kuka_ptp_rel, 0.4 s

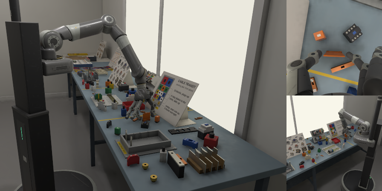R joints 11 70 -40 99 53 26 104, 440 -446 38, -7 -31 -95, -98 22 0, 77, tips 0 -51 176, 30 123 159, 0 49 178, -30 124 157. Torso joints 921. Base. Camera -662 -1388 608, 72 63 -29, 67 -74 3

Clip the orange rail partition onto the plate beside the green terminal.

PTP_REL {A1 11.04, A2 -1.00, A3 3.78, A4 -7.59, A5 -7.87, A6 16.52, A7 -8.34}
GRIP(77.4)
